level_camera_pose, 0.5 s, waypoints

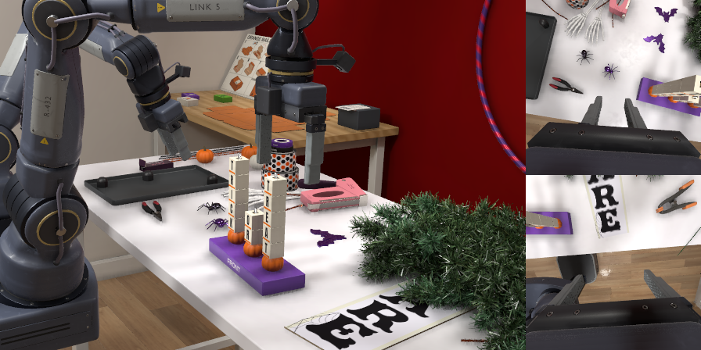R 41 268 997, 0 100 0, 54 0 -84, 110. L -166 375 1478, 34 90 26, 62 -1 -79, 40. Base. Camera 571, 1 27 96, 100 -3 0
R510567499500600500554500416110 L458594620534590526562499421040 B500500500

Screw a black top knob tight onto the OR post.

L431605661519597517572498431040
